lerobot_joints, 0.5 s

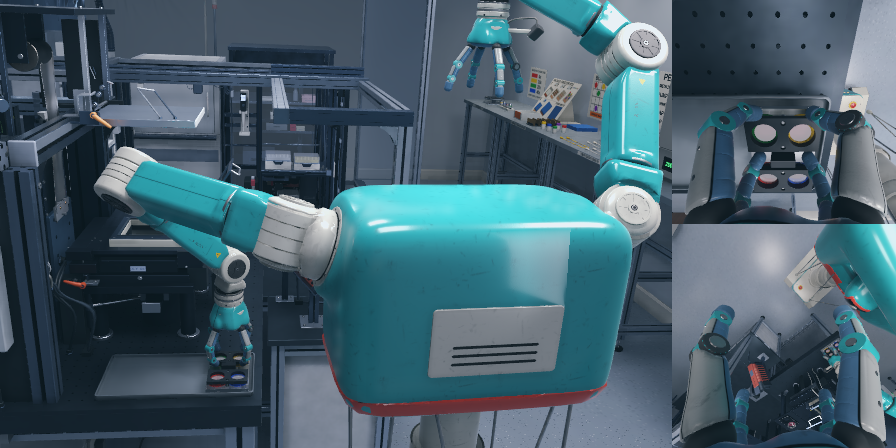R joints 141 52 -82 76 140 -115 -24, 330 -131 617, 0 0 -100, 0 100 0, 126, tips 0 -73 123, 72 0 123, 0 72 123, -72 0 123. L joints 82 75 -118 116 -104 45 13, 360 365 33, 2 -1 -100, 67 -75 2, 65, tips 0 39 123, 39 0 123, 0 -40 123, -39 0 123. Torso joints 448. Base. Camera -838 365 740, 93 -17 -32, -17 -99 4
{"right_j1.pos": 141.5, "right_j2.pos": 51.6, "right_j3.pos": -81.9, "right_j4.pos": 76.4, "right_j5.pos": 139.9, "right_j6.pos": -115.4, "right_j7.pos": -23.5, "right_grip.pos": 100, "right_thumb_x.pos": 0.0, "right_thumb_y.pos": -72.6, "right_thumb_z.pos": 123.2, "right_index_x.pos": 72.4, "right_index_y.pos": 0.0, "right_index_z.pos": 123.3, "right_middle_x.pos": 0.0, "right_middle_y.pos": 72.4, "right_middle_z.pos": 123.3, "right_ring_x.pos": -72.4, "right_ring_y.pos": 0.0, "right_ring_z.pos": 123.3, "left_j1.pos": 81.7, "left_j2.pos": 74.8, "left_j3.pos": -117.6, "left_j4.pos": 116.3, "left_j5.pos": -104.2, "left_j6.pos": 45.1, "left_j7.pos": 13.1, "left_grip.pos": 52, "left_thumb_x.pos": 0.0, "left_thumb_y.pos": 39.3, "left_thumb_z.pos": 122.9, "left_index_x.pos": 39.5, "left_index_y.pos": 0.0, "left_index_z.pos": 123.4, "left_middle_x.pos": 0.0, "left_middle_y.pos": -39.5, "left_middle_z.pos": 123.3, "left_ring_x.pos": -39.3, "left_ring_y.pos": 0.0, "left_ring_z.pos": 123.0, "t1.pos": 447.9, "forward.pos": 0.0, "left.pos": 0.0, "turn_left.pos": 0.0}

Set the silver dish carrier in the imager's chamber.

{"right_j1.pos": 141.5, "right_j2.pos": 51.5, "right_j3.pos": -81.9, "right_j4.pos": 76.4, "right_j5.pos": 139.9, "right_j6.pos": -115.4, "right_j7.pos": -23.5, "right_grip.pos": 100, "right_thumb_x.pos": 0.0, "right_thumb_y.pos": -72.5, "right_thumb_z.pos": 123.2, "right_index_x.pos": 72.3, "right_index_y.pos": 0.0, "right_index_z.pos": 123.3, "right_middle_x.pos": 0.0, "right_middle_y.pos": 72.3, "right_middle_z.pos": 123.3, "right_ring_x.pos": -72.3, "right_ring_y.pos": 0.0, "right_ring_z.pos": 123.3, "left_j1.pos": 79.8, "left_j2.pos": 83.4, "left_j3.pos": -115.9, "left_j4.pos": 128.4, "left_j5.pos": -126.7, "left_j6.pos": 44.9, "left_j7.pos": 28.5, "left_grip.pos": 55, "left_thumb_x.pos": 0.0, "left_thumb_y.pos": 40.6, "left_thumb_z.pos": 123.0, "left_index_x.pos": 41.0, "left_index_y.pos": 0.0, "left_index_z.pos": 123.4, "left_middle_x.pos": 0.0, "left_middle_y.pos": -41.4, "left_middle_z.pos": 123.3, "left_ring_x.pos": -40.6, "left_ring_y.pos": 0.0, "left_ring_z.pos": 123.1, "t1.pos": 447.9, "forward.pos": 0.0, "left.pos": 0.0, "turn_left.pos": 0.0}
